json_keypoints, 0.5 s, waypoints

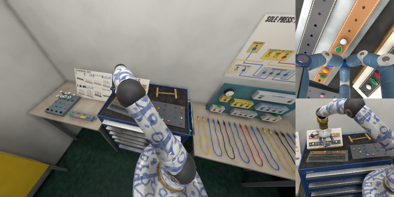R 561 204 1030, 0 -1 -100, 86 -51 0, 8, tips 0 -12 133, 10 6 133, -11 6 133. Base. Camera 18 138 1605, 66 -11 -74, -17 -99 0
{"arm": {"points": [561.6, 205.3, 1149.8, 549.2, 211.3, 1029.8, 573.6, 196.9, 1029.9], "thumb": [0.0, -11.9, 132.5], "index": [10.4, 5.6, 132.6], "middle": [-11.1, 6.5, 132.7]}, "base": [0.0, 0.0, 0.000]}

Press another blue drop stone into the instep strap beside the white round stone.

{"arm": {"points": [571.1, 244.7, 1126.3, 562.4, 249.5, 1006.3, 579.7, 239.5, 1006.3], "thumb": [0.0, -8.7, 130.4], "index": [6.1, 3.4, 129.8], "middle": [-6.0, 3.6, 129.4]}, "base": [0.1, -0.2, 0.000]}
